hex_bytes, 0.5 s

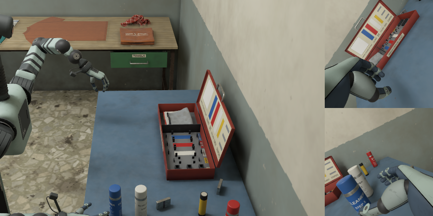R -202 1020 977, 55 22 81, 83 -3 -56, 70, tips 13 -2 105, 18 81 106, 3 80 105, -11 81 102. L -283 910 1671, 11 99 -1, -99 11 8, 23, tips 13 -21 104, 18 -57 105, 3 -57 105, -11 -57 103. Base. Camera 1132, 1 52 86, 100 -3 0

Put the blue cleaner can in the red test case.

70484986C7B38EF8612218008008008008008008008008008008008007698567D27C57F7827B72800800800800800800800800800800800800800800800
